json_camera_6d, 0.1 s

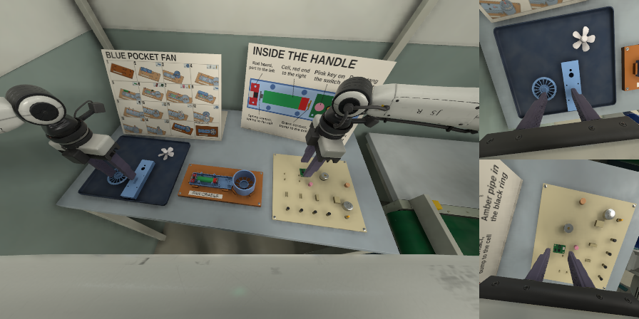R 224 23 533, -1 57 82, -8 82 -57, 46. L -383 46 514, 0 58 82, 99 12 -9, 62. Base. Head 0 55. Camera 492, 0 -57 -82
{"right": {"position": [0.224, 0.023, 0.533], "rotation": [0.997, 0.070, -0.043, -0.082, 0.817, -0.570], "gripper": 0.046}, "left": {"position": [-0.383, 0.046, 0.514], "rotation": [0.151, -0.809, 0.569, 0.989, 0.122, -0.089], "gripper": 0.062}, "base": [0.000, 0.000, 0.000], "head": [0.000, 0.960]}

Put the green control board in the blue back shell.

{"right": {"position": [0.228, 0.026, 0.538], "rotation": [0.996, 0.070, -0.050, -0.086, 0.816, -0.571], "gripper": 0.046}, "left": {"position": [-0.383, 0.046, 0.515], "rotation": [0.151, -0.809, 0.569, 0.989, 0.122, -0.089], "gripper": 0.062}, "base": [0.000, 0.000, 0.000], "head": [-0.001, 0.959]}
